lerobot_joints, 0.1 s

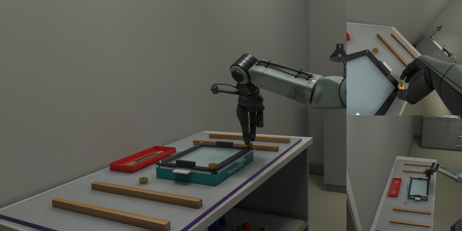R joints 33 17 89 -33 -88 59, 499 -399 95, -1 1 -100, -11 -99 -1, 31, tips 19 32 148, 30 81 150, 8 82 149, -14 50 73. Torso joints 709. Base. Camera 451 879 370, 22 -96 -15, -97 -22 -6
{"j1.pos": 32.8, "j2.pos": 17.2, "j3.pos": 89.2, "j4.pos": -32.9, "j5.pos": -88.5, "j6.pos": 59.0, "grip.pos": 27, "thumb_x.pos": 18.9, "thumb_y.pos": 31.6, "thumb_z.pos": 148.4, "index_x.pos": 30.3, "index_y.pos": 81.5, "index_z.pos": 149.6, "middle_x.pos": 8.1, "middle_y.pos": 81.9, "middle_z.pos": 149.2, "ring_x.pos": -13.6, "ring_y.pos": 49.9, "ring_z.pos": 72.7, "t1.pos": 708.7, "forward.pos": 0.0, "left.pos": 0.0, "turn_left.pos": 0.0}

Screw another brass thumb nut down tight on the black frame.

{"j1.pos": 36.3, "j2.pos": 13.1, "j3.pos": 95.1, "j4.pos": -24.4, "j5.pos": -79.9, "j6.pos": 40.3, "grip.pos": 28, "thumb_x.pos": 19.1, "thumb_y.pos": 30.7, "thumb_z.pos": 148.4, "index_x.pos": 30.3, "index_y.pos": 81.9, "index_z.pos": 149.6, "middle_x.pos": 8.4, "middle_y.pos": 81.7, "middle_z.pos": 149.6, "ring_x.pos": -13.6, "ring_y.pos": 48.9, "ring_z.pos": 78.7, "t1.pos": 708.7, "forward.pos": -0.1, "left.pos": -0.1, "turn_left.pos": 0.0}
